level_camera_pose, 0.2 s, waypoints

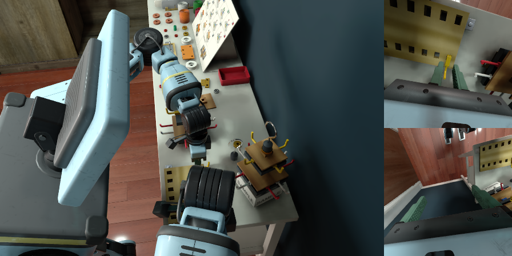R 13 655 266, 0 100 0, -13 0 99, 110. L -15 922 664, -1 100 0, -13 0 99, 23. Base. Camera 1837, -3 75 66, 100 3 0
R503664317500600500487500599110 L496731416499600500487500599023 B500500500

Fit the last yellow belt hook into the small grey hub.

R503664316 L496730416500600500487500599023
